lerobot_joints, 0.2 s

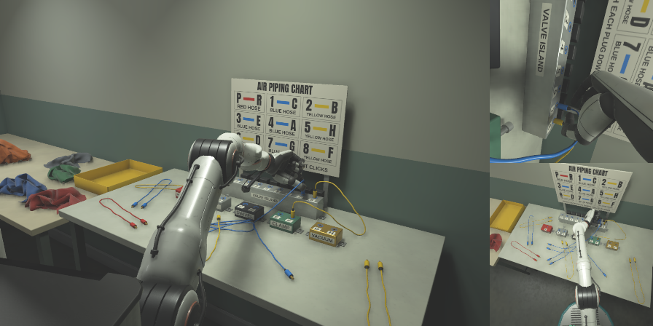R joints -1 57 53 -89 44 11, 947 -173 110, 15 -85 -50, 99 16 1, 11, tips 24 44 155, 25 90 157, 9 62 101, -14 58 91, -31 56 81. Torso joints 471. Base. Camera -350 -231 596, 93 21 -30, 23 -97 1
{"j1.pos": -1.1, "j2.pos": 57.0, "j3.pos": 52.6, "j4.pos": -89.0, "j5.pos": 44.0, "j6.pos": 11.1, "grip.pos": 8, "thumb_x.pos": 24.5, "thumb_y.pos": 43.8, "thumb_z.pos": 154.5, "index_x.pos": 24.9, "index_y.pos": 89.8, "index_z.pos": 156.6, "middle_x.pos": 9.2, "middle_y.pos": 62.2, "middle_z.pos": 101.4, "ring_x.pos": -14.0, "ring_y.pos": 58.2, "ring_z.pos": 90.8, "little_x.pos": -30.9, "little_y.pos": 56.4, "little_z.pos": 81.4, "t1.pos": 471.0, "forward.pos": 0.0, "left.pos": 0.0, "turn_left.pos": 0.0}

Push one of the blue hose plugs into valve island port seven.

{"j1.pos": -1.0, "j2.pos": 57.2, "j3.pos": 52.4, "j4.pos": -88.8, "j5.pos": 44.0, "j6.pos": 10.9, "grip.pos": 7, "thumb_x.pos": 24.5, "thumb_y.pos": 44.9, "thumb_z.pos": 154.6, "index_x.pos": 25.0, "index_y.pos": 89.5, "index_z.pos": 156.4, "middle_x.pos": 9.2, "middle_y.pos": 62.2, "middle_z.pos": 104.4, "ring_x.pos": -14.0, "ring_y.pos": 58.1, "ring_z.pos": 93.1, "little_x.pos": -30.7, "little_y.pos": 56.3, "little_z.pos": 82.5, "t1.pos": 471.0, "forward.pos": -0.1, "left.pos": -0.1, "turn_left.pos": 0.0}
